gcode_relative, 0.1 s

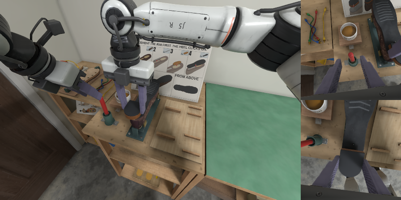R 438 22 988, 0 0 -100, -41 -91 0, 57. L 485 166 1019, 46 -20 -87, -41 -91 -1, 48. Base. Head -6 43. Camera 153 -8 1284, 73 -7 -68, -10 -100 0

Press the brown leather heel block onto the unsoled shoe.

T1 G91 G1 X-0.1 Y-0.4 Z-0.3 A0.0 B0.0 C0.0 S47.9
